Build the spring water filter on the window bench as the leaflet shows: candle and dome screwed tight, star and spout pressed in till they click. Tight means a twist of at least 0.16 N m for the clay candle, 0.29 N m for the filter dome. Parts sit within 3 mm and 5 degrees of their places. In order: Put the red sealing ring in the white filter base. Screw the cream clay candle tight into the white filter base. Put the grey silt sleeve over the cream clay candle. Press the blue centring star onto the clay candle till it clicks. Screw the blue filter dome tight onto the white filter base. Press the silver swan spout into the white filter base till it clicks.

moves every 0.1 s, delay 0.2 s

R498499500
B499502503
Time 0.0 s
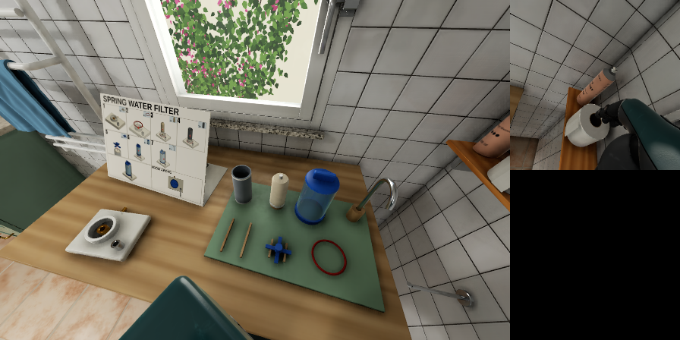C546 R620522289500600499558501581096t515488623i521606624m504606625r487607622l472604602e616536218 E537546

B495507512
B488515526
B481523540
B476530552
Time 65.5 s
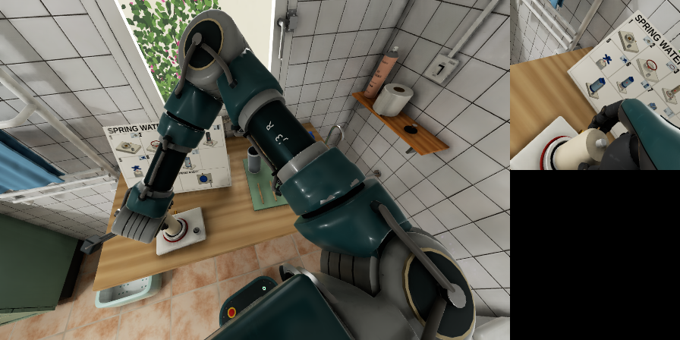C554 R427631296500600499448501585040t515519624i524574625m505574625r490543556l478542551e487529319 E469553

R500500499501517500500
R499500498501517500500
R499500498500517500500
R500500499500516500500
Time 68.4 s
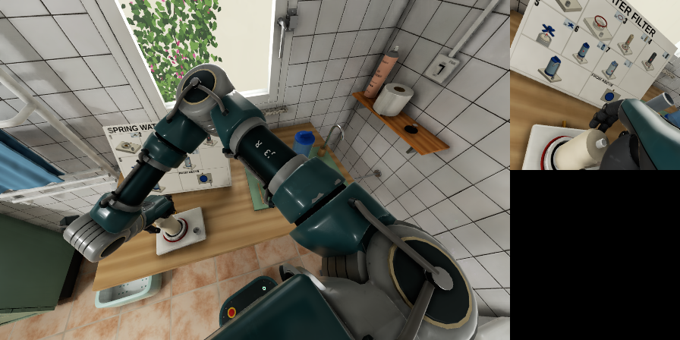C554 R427631296500600499511501599056t514511624i524582625m506582625r490540561l479540555e481544318 E469553

R501500499500496500500t500504500i500499500m500495500e505510505
Ri500498500m500499500e504509504
R501500498501500500500t501514498i499493499m500495498r500500498l500501498
R500500499501505500500t501523495i499488498m500489496r500500497l501500497e501516502
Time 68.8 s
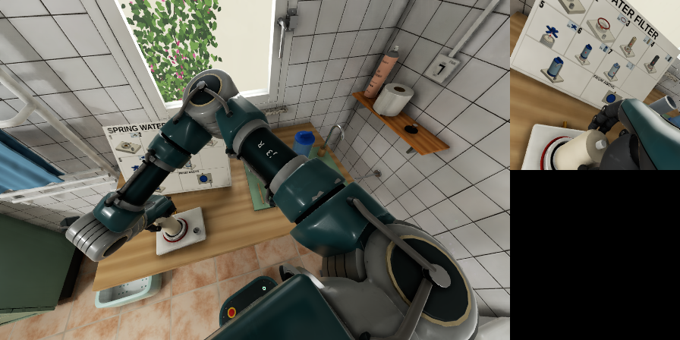C554 R427631296500600499507501600044t515516624i524576625m506575626r490540566l479539559e482547319 E469553

R500500499500508500500t501525494i499487497m500487496l501500497e501521502
R501500499500511500500t502526494i499486497m500486496r500500497l501501497e504525503
R501500499500511500500i498486497r500500497l501500498e501524500
R501500499500512500500t505526494l500500498e501526499
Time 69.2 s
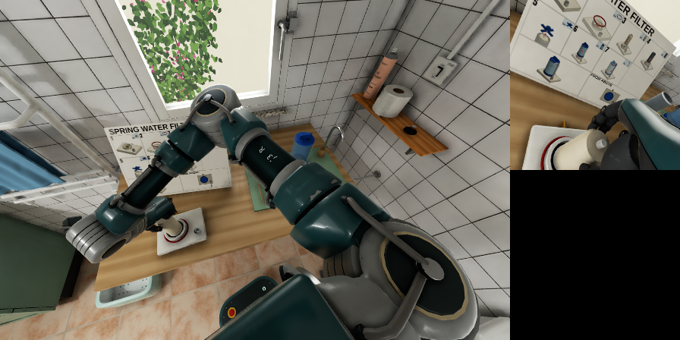C554 R427631296500600499514501599040t513518624i524574625m506574625r490540563l479539556e483553320 E469553

R501500498500512500500t507526494m499486496r500500497l500500498e502526499
R502500498500512500500e501527497
R502500498500512500500
R502500498500512500500t509526494r500501498l500501498
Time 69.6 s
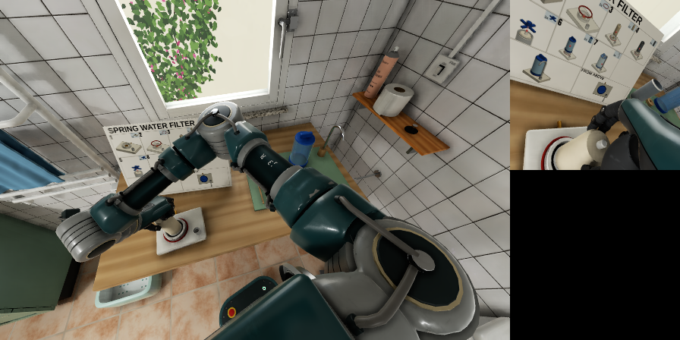C554 R427631296500600499529501596040t511518624i525573625m507574625r490540560l479539554e484562320 E469553

R501500498500512500500
R501500498500512499500
R501500498500512499500t510526493r500501499l500501499e495501496
R501500498500512500500e494497496
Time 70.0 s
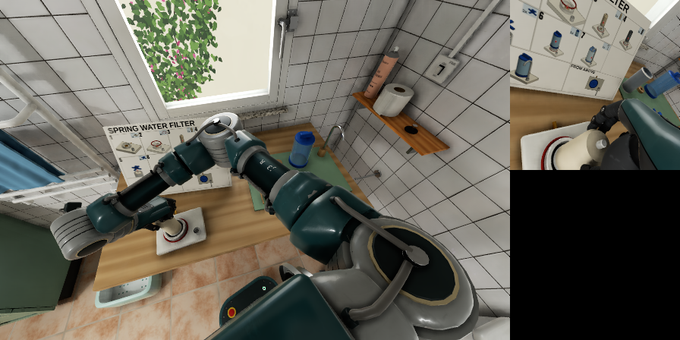C554 R427631296500600499545501589040t511518624i525573625m507574625r490541558l479541551e483568318 E469553

R501500498500513500500t513526494r499501499e495494497
R501500499500513500500
R500500499500513500500t514525494m499488496r499501499e494496496
R499500500500510500500t514523495i497488498m499490497
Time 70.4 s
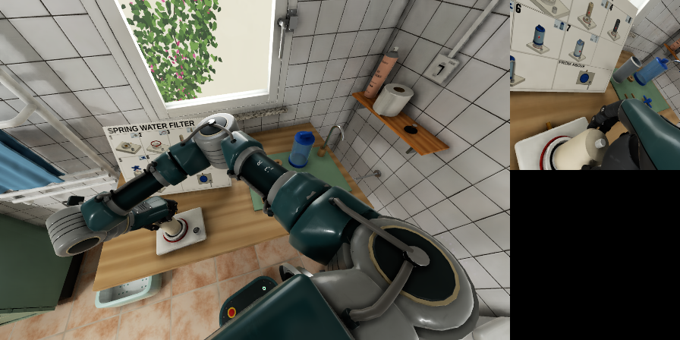C554 R427631296500600499557501582039t511519624i525573625m506573625r490542557l478541551e481567317 E469553

Rt515522496m500491498r500501499
Rt515520496i496489498m500492498
Rt515519496
Rt514518497m500493498
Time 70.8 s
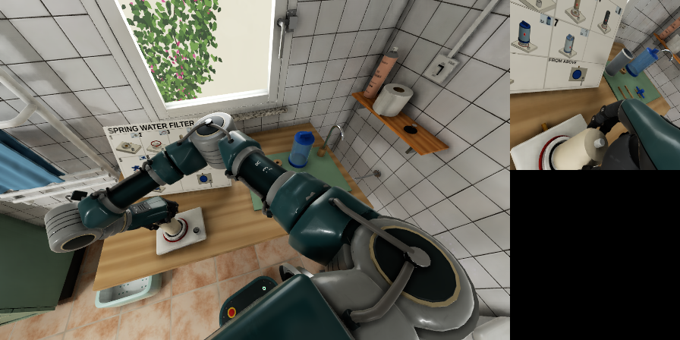C554 R428631296500600499564501577039t510519624i525574626m506573625r490543556l478541551e480566317 E469553

Rt511513498i498492498m500495498
R499500500501500500500t504504500i500497500m500498500
R500500499500498500500t499500500i501500500m500501500
R500500499500498500500t500499500i501501500m500502500
Rt500499500i501502500m500502500
Rt501498500i500502500m500503500
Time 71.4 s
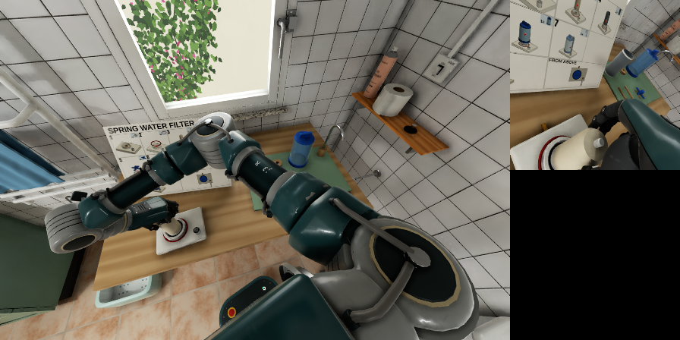C554 R428631296501600499563500578042t510517624i524575626m506573625r490543556l478541551e480566317 E469553

Rt502495500i500505500m500506500r500499501l500499501
Rt504493500i499506500m500507500r500499502l501497503
Rt504496500r500498506l501498505
Rr500499504
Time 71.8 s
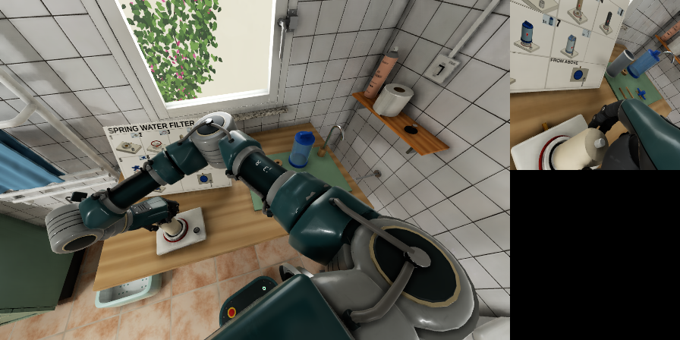C554 R428631296501600499563501578048t510515624i524578626m506577625r490542556l478541551e480566316 E469553

R501494499t502501500l500500503
R501484499r500498503l500501503e501486503
R503471501r500498503e500473504
R507461503500499500500r500499503l500500503
